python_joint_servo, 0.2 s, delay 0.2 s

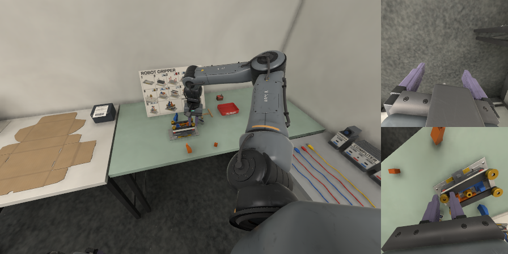R joints 40 116 -61 97 -70 17 170, 217 -692 889, 0 0 -100, 100 0 0, 27. L joints 27 -12 -37 83 18 -113 22, 487 -49 775, 0 0 -100, 0 -100 0, 94. Torso joints 310. Base. Head -84 44. Camera 169 -82 1447, 8 -72 -69, -99 -10 0
right.servo_j([0.702, 2.027, -1.070, 1.696, -1.216, 0.299, 2.961])
right.gripper.move(0.027)
left.servo_j([0.477, -0.218, -0.647, 1.455, 0.315, -1.981, 0.378])
left.gripper.move(0.094)
torso.move(0.310)
base.move(0.000, 0.000, 0.000)
head.move(-1.466, 0.766)

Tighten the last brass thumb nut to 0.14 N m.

right.servo_j([0.650, 2.043, -1.049, 1.700, -1.183, 0.322, 2.631])
